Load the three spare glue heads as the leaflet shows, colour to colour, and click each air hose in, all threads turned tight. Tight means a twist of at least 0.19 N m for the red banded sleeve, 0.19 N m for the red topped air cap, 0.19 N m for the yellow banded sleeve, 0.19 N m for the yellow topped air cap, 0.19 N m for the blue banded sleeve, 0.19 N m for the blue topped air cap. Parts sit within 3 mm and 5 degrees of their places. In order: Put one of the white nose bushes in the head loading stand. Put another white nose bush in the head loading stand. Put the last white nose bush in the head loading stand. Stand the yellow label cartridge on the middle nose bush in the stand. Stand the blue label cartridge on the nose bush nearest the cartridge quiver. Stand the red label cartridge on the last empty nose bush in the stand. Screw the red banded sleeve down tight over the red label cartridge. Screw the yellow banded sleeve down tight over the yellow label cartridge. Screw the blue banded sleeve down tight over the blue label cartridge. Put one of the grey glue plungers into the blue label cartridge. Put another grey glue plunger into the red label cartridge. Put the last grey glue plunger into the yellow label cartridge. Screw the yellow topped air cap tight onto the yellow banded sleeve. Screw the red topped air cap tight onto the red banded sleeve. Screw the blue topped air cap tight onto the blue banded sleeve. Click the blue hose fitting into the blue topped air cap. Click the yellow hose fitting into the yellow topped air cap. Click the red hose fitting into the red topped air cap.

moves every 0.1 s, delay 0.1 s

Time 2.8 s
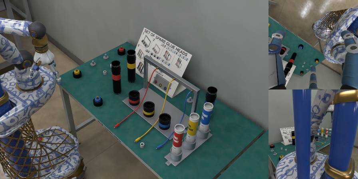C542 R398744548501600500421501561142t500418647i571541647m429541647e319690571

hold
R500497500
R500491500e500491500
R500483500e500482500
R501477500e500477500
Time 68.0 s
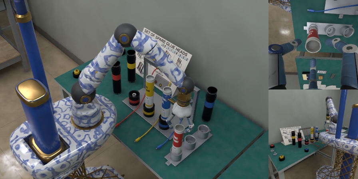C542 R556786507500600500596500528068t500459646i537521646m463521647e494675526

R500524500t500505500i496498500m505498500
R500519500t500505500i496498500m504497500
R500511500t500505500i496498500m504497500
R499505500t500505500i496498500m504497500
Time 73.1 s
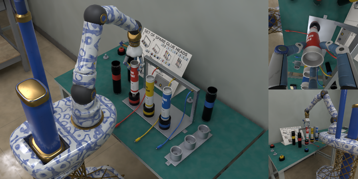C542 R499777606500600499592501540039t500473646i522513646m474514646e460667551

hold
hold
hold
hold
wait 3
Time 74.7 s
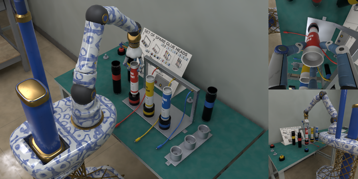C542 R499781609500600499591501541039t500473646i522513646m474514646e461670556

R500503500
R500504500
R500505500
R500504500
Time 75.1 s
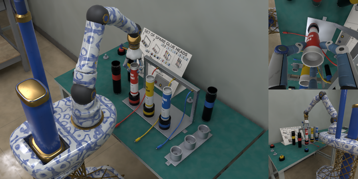C542 R499783609500600499591501541039t500473646i522513646m474514646e462670557

R500504500
R500504500
R500505500
R500499500
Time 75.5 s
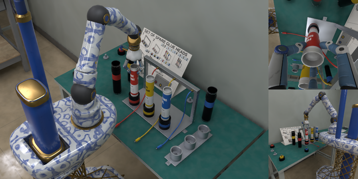C542 R499785609500600499591501541039t500473646i522513646m474514646e463671558

Ri466479476m537478474
hold
hold
hold
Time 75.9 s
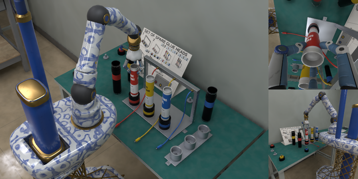C542 R499785609500600499591501541039t500473646i522513646m474514646e462671557

hold
R500499500500498500500t500525488i471482482m531481481
R500500500500496501500t500510496i488493495m513492495
R500500500500494501500t500499500i500500501m500500501
R500500500500494500500t500499500i501500500m499501500
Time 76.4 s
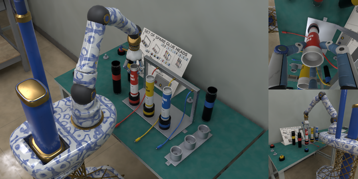C542 R499785609499600499590502544040t500472646i522513646m474514646e463671557

R500500500500494500500t500499500i501501500m499501500
R500500500500495500500t500499499i502501499m499501499
R500496500500497500500t500496500i505503500m497502500
R500491500t500488500i512506500m491506500
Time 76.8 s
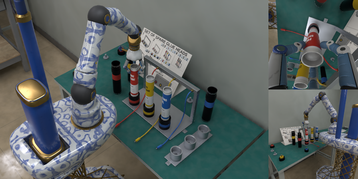C542 R499785609499600498586501551045t500469646i525515646m471516646e463671557

R500483500500499500500t500484501i515508501m488508500
R499477500500497500500t500481501i517509501m485509500
R497474503500492500500t500488500i512507500
R495474507500486501500
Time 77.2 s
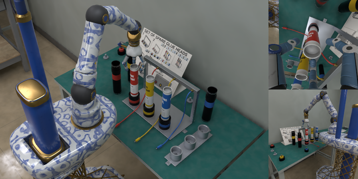C542 R499777609500600499584501554080t500451647i541524647m458524647e462669554

R493479511500478501500t500498500
R490487513500471500500m499501500
R487495516500466500500
R484502518500464501500
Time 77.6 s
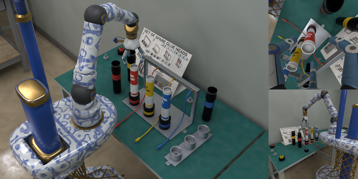C542 R495769614500600499559501581089t500447647i545526647m454526647e461667551

R482508519500463501500
R480512519501463501500
R477514519501463501500
R476516519501464500500
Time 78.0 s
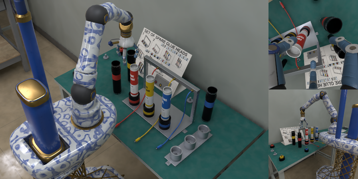C542 R486773621499600499508501600090t500447647i545526646m454526647e462669555

R476517519501465500500
R476517518501465501500
R479515516501468501500
R483512513501473500500
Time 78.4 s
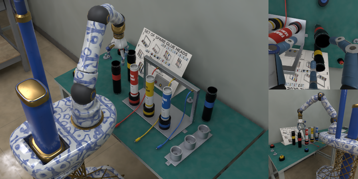C542 R476780629500600499457500590090t500447647i545526646m454526647e462673561

R488509510501481500500
R492505506500489500500
R497502503500494500500
hold
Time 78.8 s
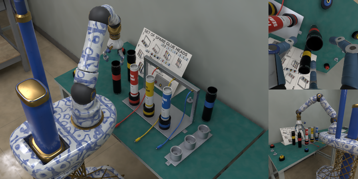C542 R471784633500600499436501577090t500447647i545526646m454526647e463676565

hold
hold
R499505500t500505500i496497500m504498500
R499511500
R499520500t500505500i496497500m504498500
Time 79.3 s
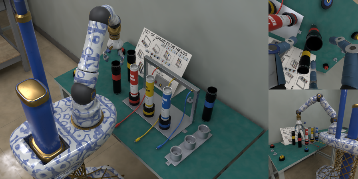C542 R471784633500600500435500576088t500448647i545526646m455526647e463677565

R499527500t500505500i496498500m504497500
R499530500t500505500i495498500m504497500
R499530500t500505500i496498500m504497500
R500524500t500505500i496498500m504498500
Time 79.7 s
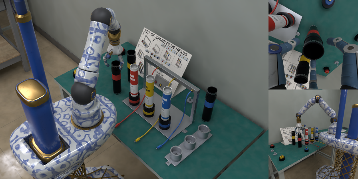C542 R471795633500600499435500576076t500455647i540523647m460523647e465681570

R500515499t500505500i496497500m505498500
R500506499t500505500i496497500m505498500
Rt500505500i496497500m504497500
R500500500t500505500i496498500m504497500
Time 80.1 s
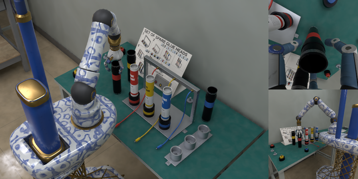C542 R471802633500600500435500576065t500461647i535520647m465521647e465684573

Rt500505500i496498500m505497500
Rt500506500i495498500m505498500
Rt500500499i496498500m505498500
Rt500506498i492495498m508495498
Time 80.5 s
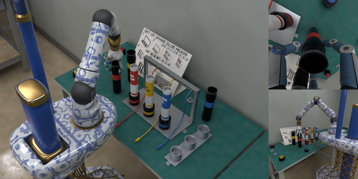C542 R471803633500600500435500576055t500466647i531518647m469518647e465684573

Rt500519493i477486490m523486490
R500499500t500531487i465480480m535480480
R500495500t500533484i461478476m538478475
R500489499500498500500t500532485m538478476
R502479497500494500500i462478477
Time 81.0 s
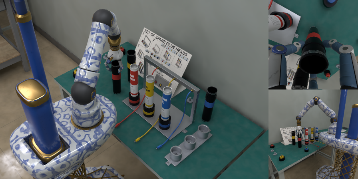C542 R471802633500600500435500576051t500468646i530517646m471517646e465684573

R503468496500489500500
R505458494500483500500
R506451492500477501500
R507450490500473501500
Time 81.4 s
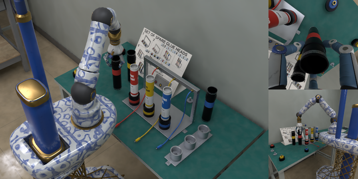C542 R472790631500600500424500565050t500468646i530517646m471517646e465678566

R507450490500471500500
R507449490500470500500
R507449489499470500500
R508449489499470500500
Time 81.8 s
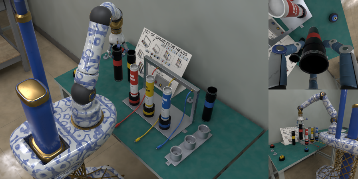C542 R475768627500600501404500528050t500468646i530517646m471517646e466670554

R508450490500470501500
R508450490500470501500
R508450489499470500500
R511452488499470500500
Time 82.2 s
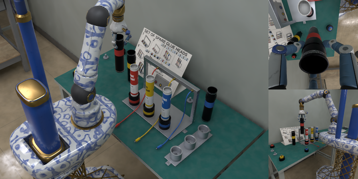C542 R478747623500600501401500484050t500468646i530517646m471517646e464665544

R514454486499469500500
R520460482500469501500
R524467480500470501500
R527476479500473500500
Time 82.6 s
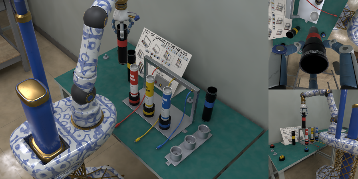C542 R484728617500600501418500442050t500468646i530517646m471517646e462662538

R525485481499478500500
R518491486499485500500
R512495490500490500500
R506498495500495500500
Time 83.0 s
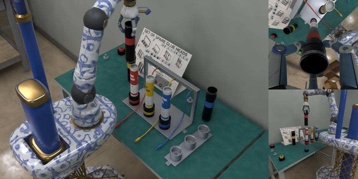C542 R495720609499600500442500419050t500468646i530517646m471517646e463662534

hold
hold
hold
R501500500500500499500
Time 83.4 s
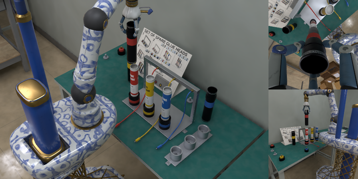C542 R496720608499600500445500416050t500468646i530517646m471517646e463662533

R504503500t500530486m539479476
R505508500
R506511500500500499500
R505513500
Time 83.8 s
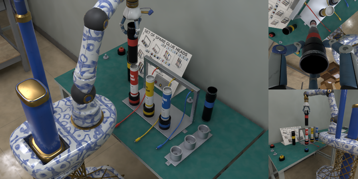C542 R498722608500600500445500416050t500468646i530517646m471517646e463662534

R503514499
R501511499
R500507500
R500502500
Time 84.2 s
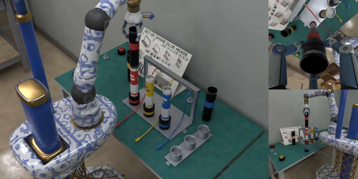C542 R499728608501600500445501416050t500468646i530517646m471517646e464662534

hold
hold
hold
R500500500
R500502500
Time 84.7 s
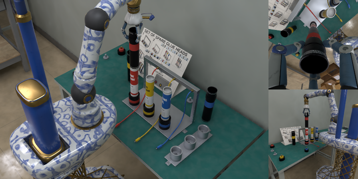C542 R499729608501600500445501416050t500468646i530517646m471517646e464662534

R500503500
R500504500
R500505500
R500506500
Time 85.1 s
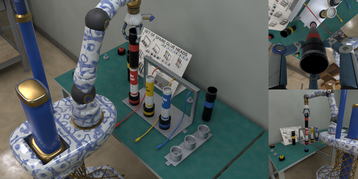C542 R499730608501600500445501416050t500468646i530517646m471517646e464662534

R500506500
R499503500i460479476m537478477
R500502499
hold
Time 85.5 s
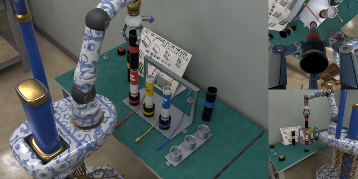C542 R499732608501600500445501416050t500468646i530517646m472517646e465662534

R500499500
hold
hold
hold
R500504500
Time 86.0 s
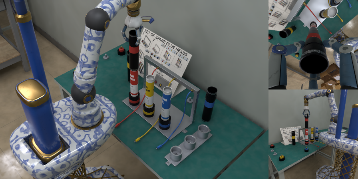C542 R499733608501600500445501416050t500468646i530517646m471517646e465662534

R500511500
R500520499
R500528499
R500536500
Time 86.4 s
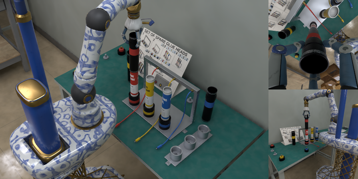C542 R499738608501600500445501416050t500468646i530517646m471517646e465662534

R500541500
R500545499
R500544499
R500543500e510507513
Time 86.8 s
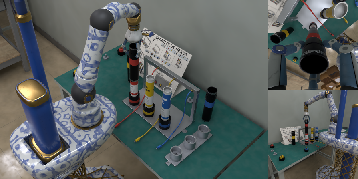C542 R499756608501600500445501416050t500468646i530517646m471517646e469664537

R500543500
R500539500
R500532499
R500522499
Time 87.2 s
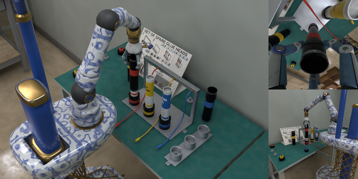C542 R499775608501600500445501416050t500468646i530517646m471517646e475668543

R500514499
hold
R500501500
hold
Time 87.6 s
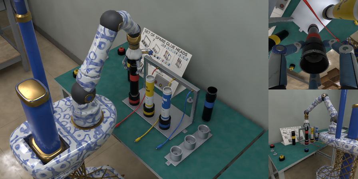C542 R499782608501600500445501416050t500468646i530517646m471517646e477670546

hold
hold
R498500500
R497502500500500499500
R498504500
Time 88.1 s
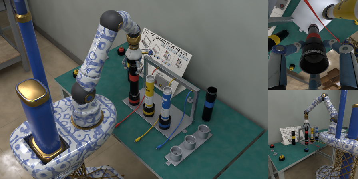C542 R499782608501600500445501416050t500468646i530517646m471517646e477670546

R499504500
R500504500
R500505500
R500505500
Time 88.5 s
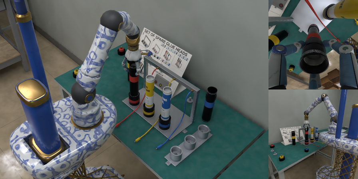C542 R499785608502600500445501416050t500468646i530517646m471517646e478671547

R500505499
R500504499t500530487i460480476
R500499500
hold
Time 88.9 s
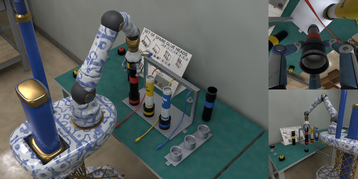C542 R499786608502600500445502416050t500468646i530517646m471517646e478672548

hold
hold
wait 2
R499500500500506500500
R499501500500513500500
